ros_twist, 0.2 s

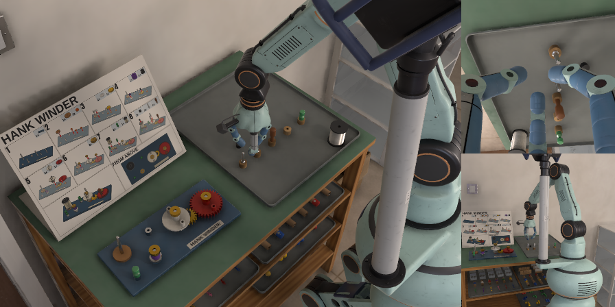R 345 175 121, 0 0 -100, 82 -57 0, 28, tips 0 -22 146, 19 11 147, -19 10 146. Base. Camera -310 821 1162, 49 -43 -76, -66 -75 0

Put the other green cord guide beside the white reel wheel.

twist: {linear: {x: 0.044, y: -0.271, z: 0.000}, angular: {x: 0.04, y: 0.02, z: 0.15}}
gripper: {position: 0.028}
thumb: {thumb_x: 0.000, thumb_y: 0.000, thumb_z: 0.000}
index: {index_x: 0.000, index_y: 0.000, index_z: 0.000}
middle: {middle_x: 0.000, middle_y: 0.000, middle_z: 0.000}
cmd_vel: {linear: {x: 0.000, y: 0.000}, angular: {z: 0.00}}
